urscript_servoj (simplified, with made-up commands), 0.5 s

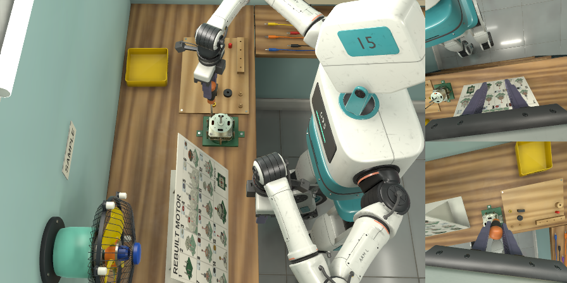R joints 103 57 -89 111 -78 99 85, 414 -255 223, 0 0 -100, -49 -87 0, 31. L joints 109 47 -79 121 -66 104 -111, 339 177 283, 0 0 -100, 16 99 0, 51. Torso joints 371. Base. Camera 526 628 1578, -6 -46 -89, -99 14 -1
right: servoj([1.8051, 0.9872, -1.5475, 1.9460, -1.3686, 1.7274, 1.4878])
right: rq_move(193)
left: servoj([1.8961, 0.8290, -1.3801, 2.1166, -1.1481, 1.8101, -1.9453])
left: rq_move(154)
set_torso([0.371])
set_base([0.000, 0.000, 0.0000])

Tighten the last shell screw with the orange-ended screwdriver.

right: servoj([1.8602, 1.0029, -1.6157, 1.9645, -1.3493, 1.6960, 2.6227])
right: rq_move(211)
left: servoj([1.8954, 0.8287, -1.3806, 2.1165, -1.1492, 1.8096, -1.9456])
set_base([0.000, 0.000, 0.0001])
